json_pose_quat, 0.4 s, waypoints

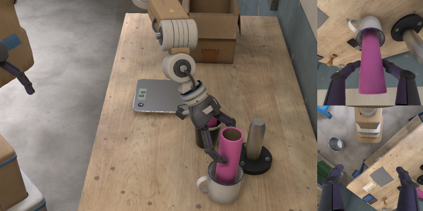R 283 27 330, 0 0 -100, 0 100 0, 126, tips 0 -74 146, 0 74 147. L 587 419 154, 60 15 -79, -25 97 0, 46, tips 0 35 146, 0 -28 146. Camera 1021 -185 894, -58 51 -64, 67 75 0
{"right": {"position": [0.283, 0.027, 0.330], "rotation": [0.001, 0.000, -1.000, 0.001], "gripper": 0.126, "thumb": [0.000, -0.074, 0.146], "index": [0.000, 0.074, 0.147]}, "left": {"position": [0.587, 0.419, 0.154], "rotation": [0.323, -0.119, 0.938, 0.041], "gripper": 0.046, "thumb": [0.000, 0.035, 0.146], "index": [0.000, -0.028, 0.146]}}

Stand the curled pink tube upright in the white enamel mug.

{"left": {"position": [0.586, 0.419, 0.118], "rotation": [0.324, -0.118, 0.938, 0.041], "gripper": 0.031, "thumb": [0.000, 0.024, 0.144], "index": [0.000, -0.013, 0.142]}}
